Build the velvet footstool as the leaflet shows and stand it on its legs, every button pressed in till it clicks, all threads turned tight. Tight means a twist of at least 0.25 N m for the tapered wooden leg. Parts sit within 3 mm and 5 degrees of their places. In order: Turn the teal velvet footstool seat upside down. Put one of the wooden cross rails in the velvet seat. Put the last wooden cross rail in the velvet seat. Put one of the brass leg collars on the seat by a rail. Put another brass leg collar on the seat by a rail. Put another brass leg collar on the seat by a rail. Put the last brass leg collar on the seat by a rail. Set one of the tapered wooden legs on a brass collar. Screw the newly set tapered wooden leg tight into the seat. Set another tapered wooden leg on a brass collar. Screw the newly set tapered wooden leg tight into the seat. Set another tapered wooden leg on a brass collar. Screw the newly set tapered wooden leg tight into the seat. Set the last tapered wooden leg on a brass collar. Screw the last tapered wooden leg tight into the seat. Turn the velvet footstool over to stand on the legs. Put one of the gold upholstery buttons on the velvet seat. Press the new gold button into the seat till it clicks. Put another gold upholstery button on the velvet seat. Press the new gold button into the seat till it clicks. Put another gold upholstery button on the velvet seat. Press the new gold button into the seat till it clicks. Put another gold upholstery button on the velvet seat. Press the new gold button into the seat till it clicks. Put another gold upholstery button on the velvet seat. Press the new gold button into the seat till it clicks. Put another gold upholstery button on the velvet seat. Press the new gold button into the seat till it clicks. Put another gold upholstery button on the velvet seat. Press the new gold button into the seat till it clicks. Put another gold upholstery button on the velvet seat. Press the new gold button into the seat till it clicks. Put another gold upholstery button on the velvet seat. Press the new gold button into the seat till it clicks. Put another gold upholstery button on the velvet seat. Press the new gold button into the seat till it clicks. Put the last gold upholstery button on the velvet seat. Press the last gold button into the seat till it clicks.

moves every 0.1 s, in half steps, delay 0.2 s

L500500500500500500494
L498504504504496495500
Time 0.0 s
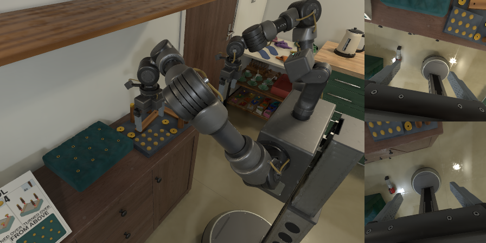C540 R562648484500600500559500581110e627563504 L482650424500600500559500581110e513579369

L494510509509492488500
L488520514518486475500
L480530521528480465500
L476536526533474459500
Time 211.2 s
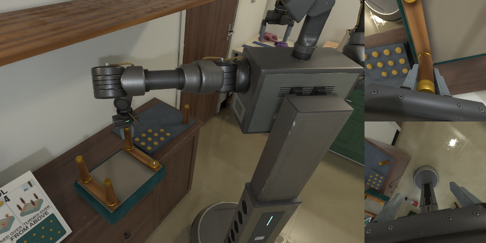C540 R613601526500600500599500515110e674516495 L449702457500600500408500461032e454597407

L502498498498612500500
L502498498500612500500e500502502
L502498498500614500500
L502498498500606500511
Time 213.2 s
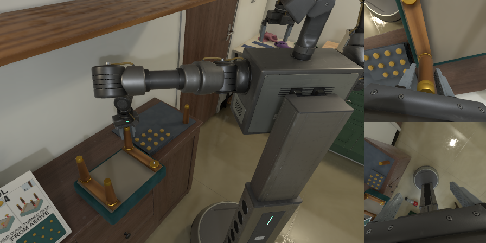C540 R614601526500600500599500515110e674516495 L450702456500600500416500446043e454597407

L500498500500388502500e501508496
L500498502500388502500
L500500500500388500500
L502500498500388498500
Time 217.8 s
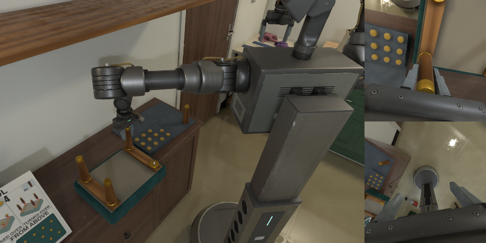C540 R613601526500600500599500515110e674515495 L449702457500600500430500428032e454597407

L504498497500614500500
L502498498500614500500
L502498498500612500500
L502498498500614500500e500500500
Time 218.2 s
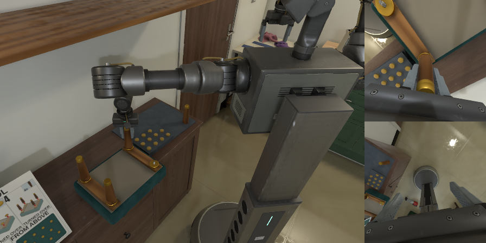C540 R613601526500600500599500515110e674516495 L449702457500600500400500501032e454597407

L502498498500612500500
L502498498500606500511
L502498498500570500500
hold
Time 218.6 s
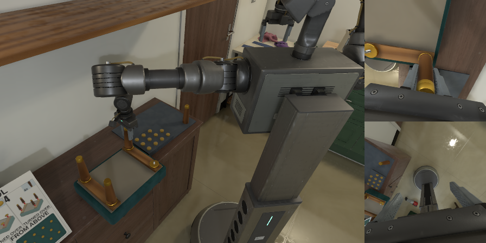C540 R613601526500600500599500515110e674516495 L450702457500600500430500572032e454596407

hold
L500498500500492500500
L500498500500456500500
L500500500500416500500e501510496
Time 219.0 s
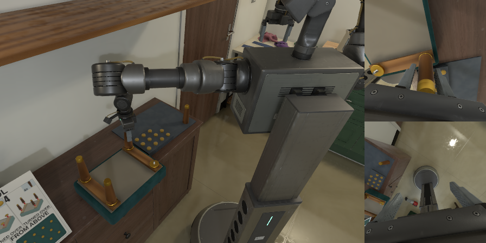C540 R614601526500600500599500515110e674516495 L450702456500600500455500589043e454596408

L500500500500392500500
L500500502500388502500
L500500498498386500500
L502500500500386500500
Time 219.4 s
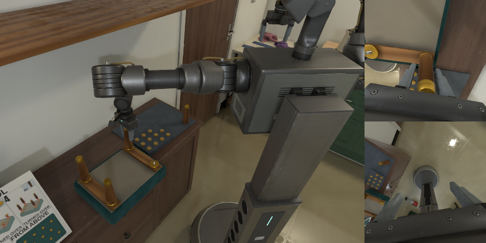C540 R613601526500600500599500515110e674516495 L450702456500600500419500558043e454597407

L500498500500386500500
L500498500500388500500e501506494
L500500500500388500500
L500500500500388500500
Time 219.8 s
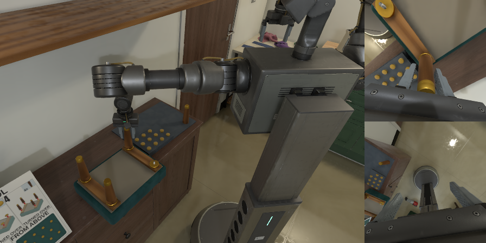C540 R614601526500600500599500515110e674516495 L450702456500600500402500482043e454596407

L500500500500386500500
L500500500500386500500e500506500
L502500500500388500500
L500498502500386500500
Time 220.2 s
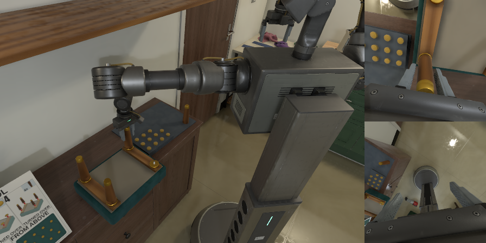C540 R614601526500600500599500515110e674516495 L450702456500600500444500417043e454597407

L500500500498386500500e500508498
L500500500498388500500
L502500500500388500500
L502498500500386500500
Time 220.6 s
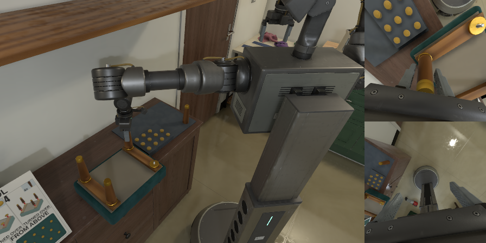C540 R614601526500600500599500515110e674515495 L450702456500600500520500402043e454598406

L500500500500386500500e501508494
L500500500500386500500
L500500500500388500500
L500498498500388500500
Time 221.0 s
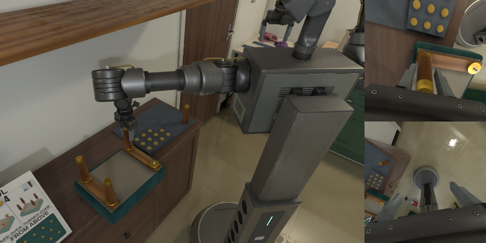C540 R614601526500600500599500515110e674516495 L450702456500600500584500446043e454599406

L500498500500388500500
L502500500500386500500e500508498
L502500500500386500500
L500500502500394500500
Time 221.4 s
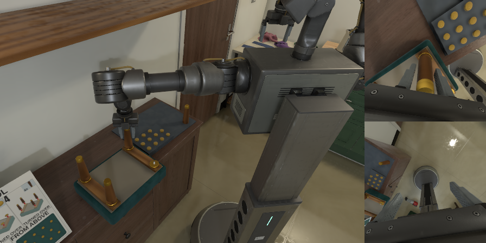C540 R613601526500600500599500515110e674516495 L449702456500600500598500522043e455600405

L500500498500432500500
L500500500500472500500
hold
L502500500500500500460
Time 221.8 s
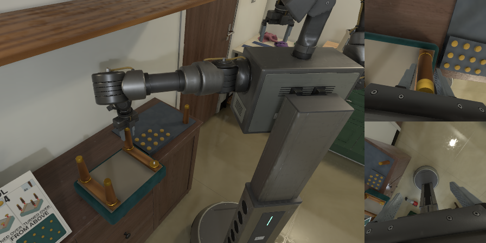C540 R614601526500600500599500515110e674515495 L450702456500600500562500579043e455601405

L502498500500502500460
L500498500500500500460
L500500500500500500461
hold
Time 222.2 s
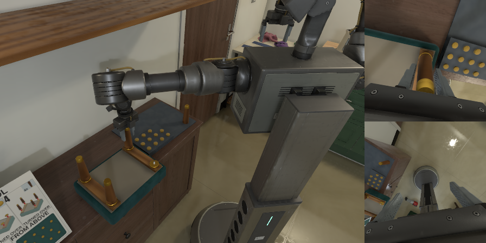C540 R614601526500600500599500515110e674515495 L450702456500600500560500580039e455601405

hold
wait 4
L500500500500544500500e500504500
L500500500500588500500
L500500500500610500500
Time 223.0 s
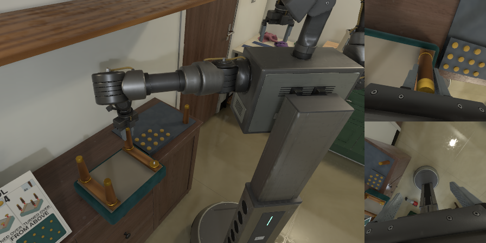C540 R614601526500600500599500515110e674515495 L450702456500600500560500580032e455601405

L500500502500612500500
L500500502500610500500e499500504
L502500502500612500500
L502500502500612500500
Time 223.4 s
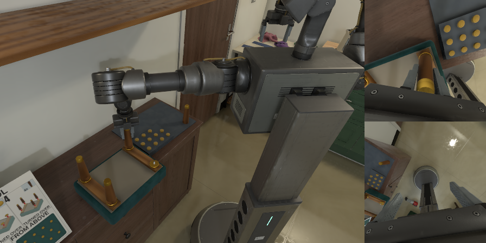C540 R614601526500600500599500515110e674516495 L450702456500600500597500525032e455600405

L502500502500612500500
L502500502500610500500e499500504
L504500501500612500500
L504500501500612500500
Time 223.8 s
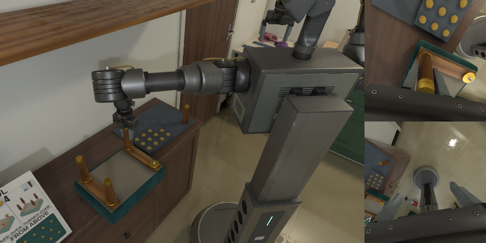C540 R613601526500600500599500515110e674516495 L449702456500600500586500449032e455599406

L504500501500612500500
L504500499500612500500e500500500
L504500499500612498500
L504498499500612498500
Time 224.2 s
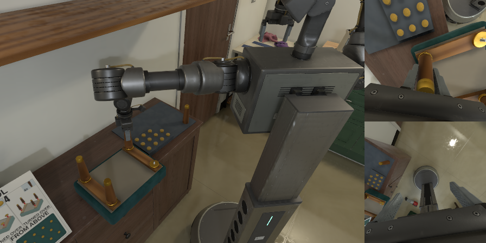C540 R613601526500600500599500515110e674515495 L449702456500600500525500403032e454598406

L504498499498612500500
L504498499500610500500e500500500
L504498499498610500500
L504498497498612500500
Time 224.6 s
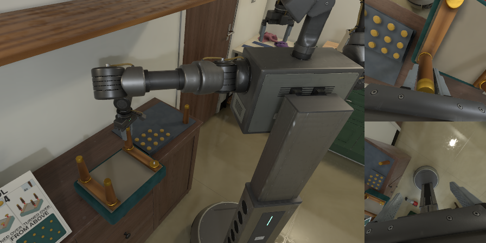C540 R613601526500600500599500515110e674516495 L449702457500600500449500414032e454597407

L504498497500614500500
L504498497500614500500e500496500
L502498498498606500511
L502498498498566500500
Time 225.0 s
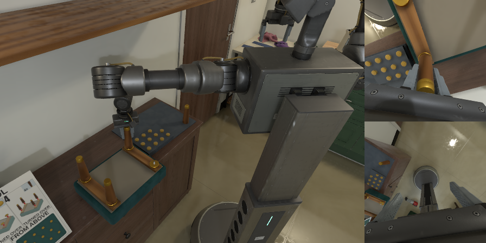C540 R613601526500600500599500515110e674516495 L449702457500600500403500474032e454597407

L502498498500528500500
hold
hold
hold
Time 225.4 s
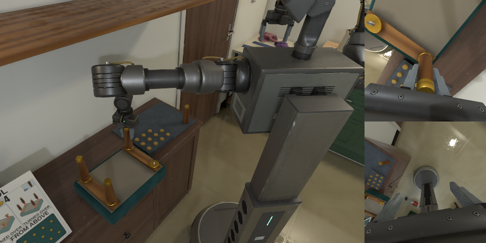C540 R613601526500600500599500515110e674515495 L450702457500600500403500524032e454596407

L500500500500492500500
L500500500500460500500
L500500500500426500500e501508496
L500500500500406500500
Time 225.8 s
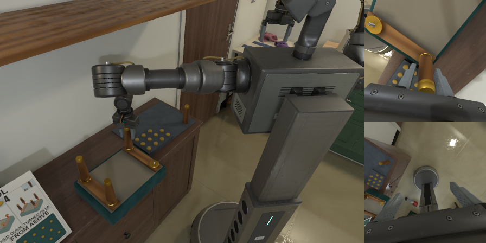C540 R614601526500600500599500515110e674515495 L450702456500600500403500523043e454596407

L500500500500400500500
L500498500498402500500
L500500500498402500500
L500500500500400500500e501508494
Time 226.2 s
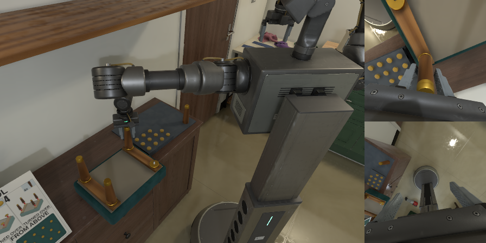C540 R613601526500600500599500515110e674516495 L450702456500600500407500465043e454597406

L500500500500408500500
L500500500500440500500
L502500500
hold
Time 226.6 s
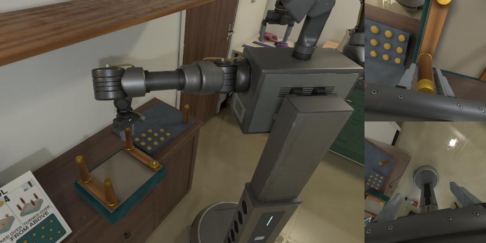C540 R614601526500600500599500515110e674516495 L449702456500600500450500413043e454598406

L502498500500500500460
L500500500500500500460
L500500500500500500460
L500500500500500500467
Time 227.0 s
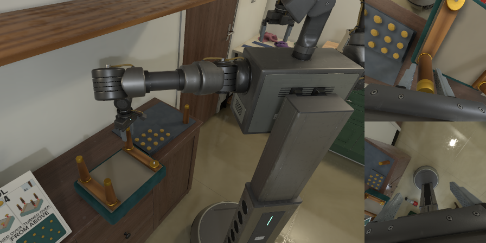C540 R614601526500600500599500515110e674516495 L450702456500600500460500409043e454598406

hold
hold
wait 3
L500500500500538500500
L500500500500576500500
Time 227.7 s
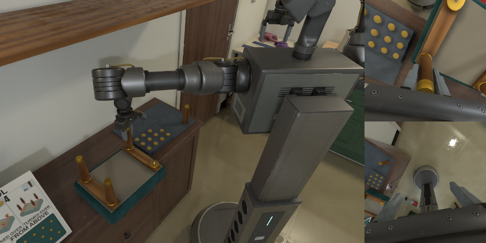C540 R614601526500600500599500515110e674516495 L450702456500600500460500408032e454598406

L500500500500596500500
L500500500500600500500
L500500500500602500500e500500498
L500500500500596500500
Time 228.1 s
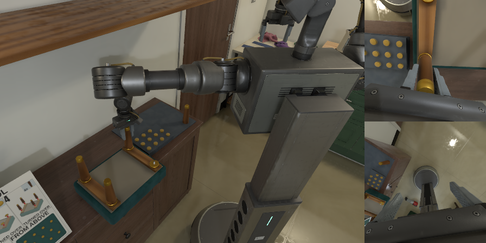C540 R614601526500600500599500515110e674516495 L450702456500600500422500438033e454597407

L500502502502564500500
L502502500
L502502500500508500500
hold
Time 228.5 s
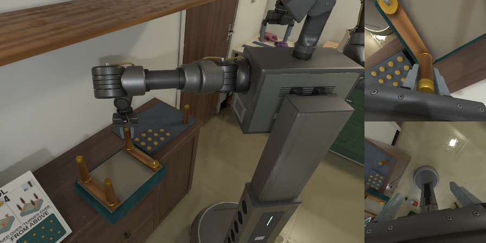C540 R614601526500600500599500515110e674515495 L449702456500600500401500486032e454597407

hold
L500500500500500500500
hold
hold
hold
L500500500500500500515
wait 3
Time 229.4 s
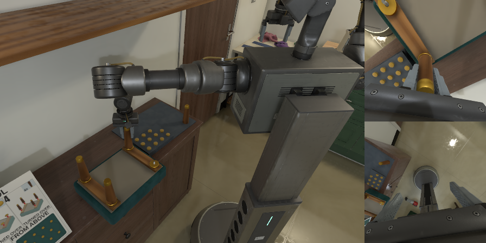C540 R614601526500600500599500515110e674515495 L449702456500600500401500487032e454597407

hold
hold
L502492500
L502476500500502500500
L502454502
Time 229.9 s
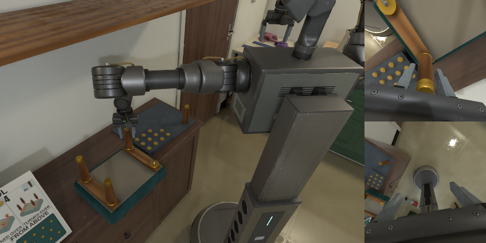C540 R614601526500600500599500515110e674515495 L449702456500600500401500487047e454597407

L500426502
L500416512500502500500
L499432536500504500500e496488515
L498460565500508500500e483496551
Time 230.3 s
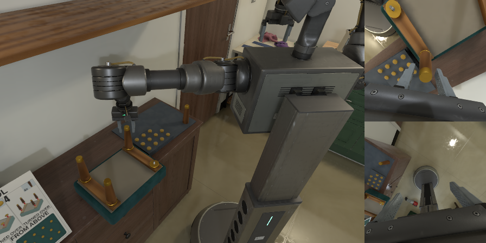C540 R613601526500600500599500515110e674515495 L449691457500600500401500487047e456595403

L500492591498510498500e472510585
L504512607498512498500
L513524611500514500500
L520524608500514502500
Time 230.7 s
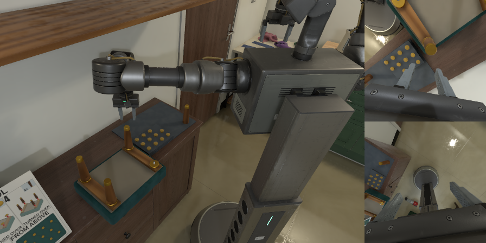C540 R614600526500600500599500515110e674516495 L449684471500600500400500493047e453594411

L530520603500512502500
L539520599500512500500
L547522598500514500500e503534601
L553522595500514500500e509518598
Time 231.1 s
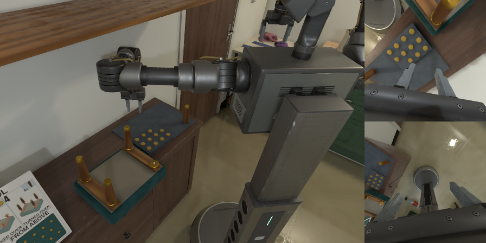C540 R613601526500600500599500515110e674515495 L454689492500600500400500502047e449605432

L558520592502514502500e513504599
L569522583500512500500e519502596
L574520576500512500500e523492598
L581520571500514500500e526482595
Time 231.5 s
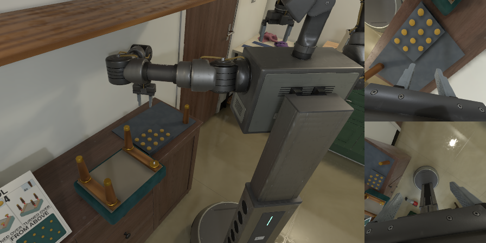C540 R613601526500600500599500515110e674515495 L465693512500600500401500512047e451610453

Re500504498 L586520564502514500500e532480594
L590518557500512500500e538492589
L597520550500512500500e541502583
L601524541500512500500e547510584
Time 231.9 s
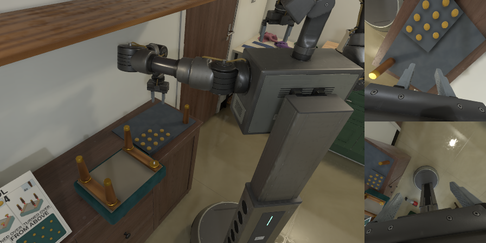C540 R614600526500600500599500515110e674516494 L482697526500600500402500521047e456608473

L602520535500512500500e548504576
L603520529500512500500e551506573
L602520521502512500500e555512571
L597516514502510500500
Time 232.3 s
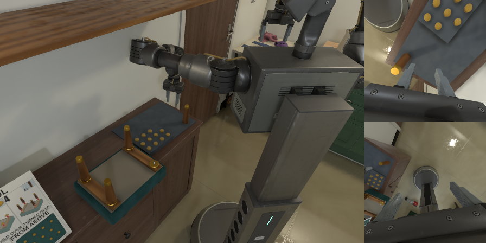C540 R613601526500600500599500515110e674515495 L502702534500600500404500529047e466608490

L574512509500508500500
L547508505500506500500
L522504501
hold
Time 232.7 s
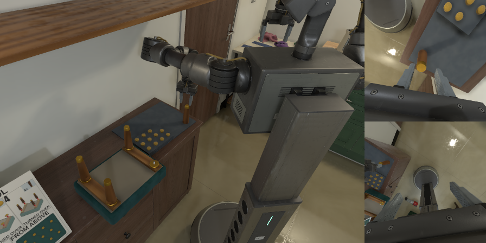C540 R614601526500600500599500515110e674516495 L520705537499600500407499536047e476611503

L500500498500500498500
hold
L500500500
L500508500
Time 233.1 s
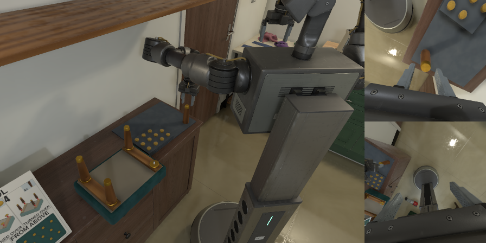C540 R613601526500600500599500515110e674516495 L521705537500600500407500537047e478612504

L498522500
L498542500
L498558502
L500568500
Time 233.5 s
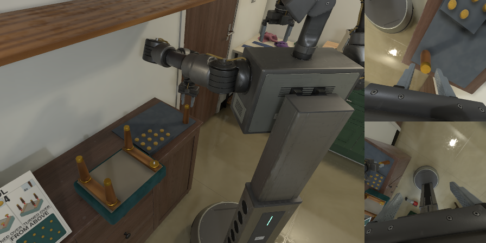C540 R614601526500600500599500515110e674516495 L521708537500600500407500537047e478613504

L500568500
L498556500
L498540500
L500522500
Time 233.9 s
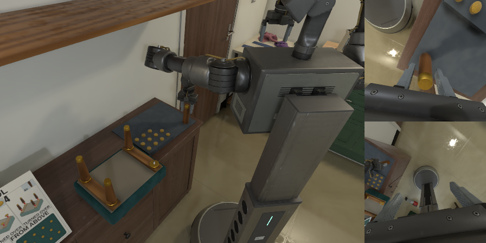C540 R614601526500600500599500515110e674516495 L521722537500600500407500537047e480621504

hold
hold
L500498500500500500460
L500500500500500500460
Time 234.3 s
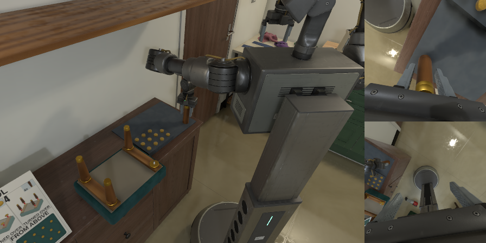C540 R614601526500600500599500515110e674516495 L521726537500600500407500537047e481625504

L500500500500500500460
L500500500500500500490
L502500500500500500490
L502500500500500500490
hold
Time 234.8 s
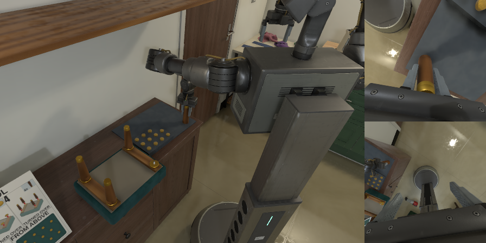C540 R614601526500600500599500515110e674516495 L521726537500600500407500537033e481625504

L500500500
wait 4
L496484499
L487468496
L462454488500496500500
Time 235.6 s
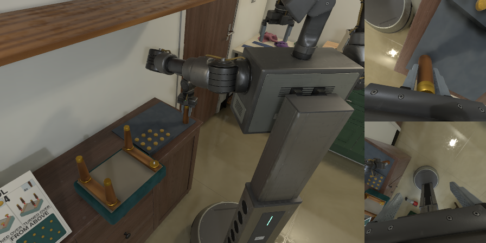C540 R614601526500600500599500515110e674516495 L521726537500600500407500537033e481625504

L436452475500494500500
L414454464500492500500e438458441
L404462456500492500500e437462429
L403464450500490500500e437466418
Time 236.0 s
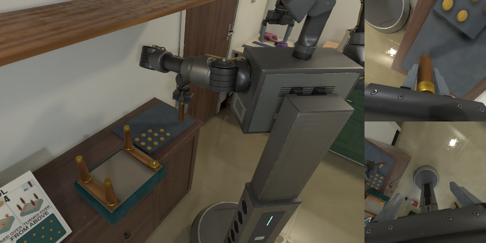C540 R614601526500600500599500515110e674516495 L512717534500600500406500534033e474619499

L407462445500488500500e442472414
L410460441498486500500e448468413
L416460436498484500500
L421458429500480500500
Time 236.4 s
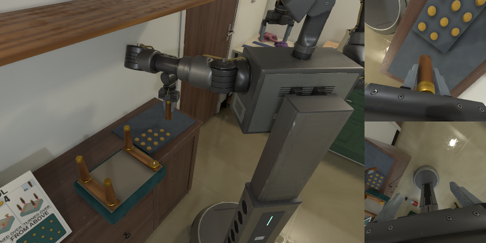C540 R613601526500600500599500515110e674515495 L492709524500600500404500527033e462612483

L426456426500478500500
L430452422500474500500
L437452418500472500500
L449450415498468500500
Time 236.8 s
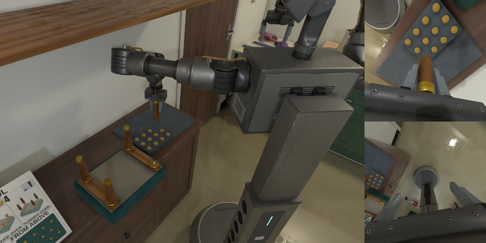C540 R613601526500600500599500515110e674516495 L476701509500600500401500513033e453607463

L457450415498466500500
L470460434498470500500
L483472454500478500500
L491480469500484500500
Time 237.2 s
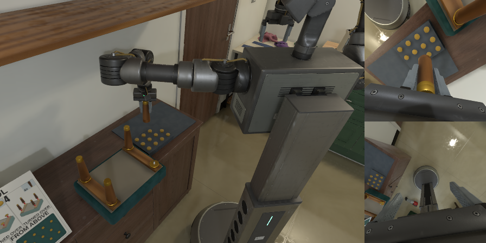C540 R613601526500600500599500515110e674516495 L465691492500600500400500490033e449604440

L492482471498486500500
L494482471498484500500
L493480469500484500500
Re498500500 L495476464500480500500e504484461
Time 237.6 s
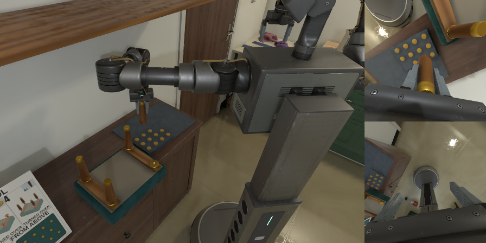C540 R613601526500600500599500515110e674516495 L463686485500600500402500478033e449604430

L494472458500476500500e508474456
L495468452498472500500e509466452
L495466454500470502500e511470450
L500462449500462500500e514468443
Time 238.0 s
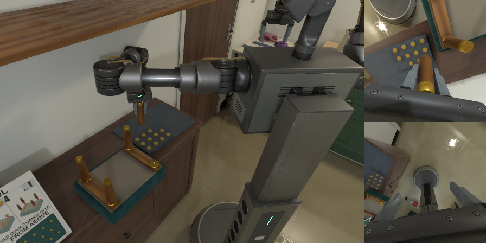C540 R613601526500600500599500515110e674515495 L462682478500600500407500464033e450602422

L504450431500444500500e523448424
L510448416500428500500e536420416
L517462412500418500500e545402424
L525486421500414498500e549394446
